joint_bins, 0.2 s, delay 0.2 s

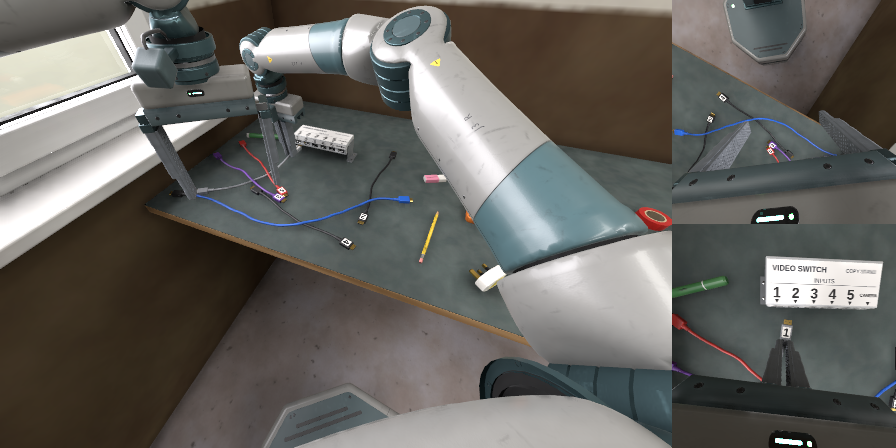R joints 106 4 -117 50 -70 81 -94, 794 -73 850, 10 -12 -99, -70 -71 1, 7. L joints 109 23 -82 108 112 -99 88, 499 52 986, 0 0 -100, 0 100 0, 128. Torso joints 529. Camera 132 -21 1253, 64 -19 -75, -28 -96 0

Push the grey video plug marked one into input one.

128 128 128 127 128 128 128 0 128 128 128 128 128 128 128 255 128
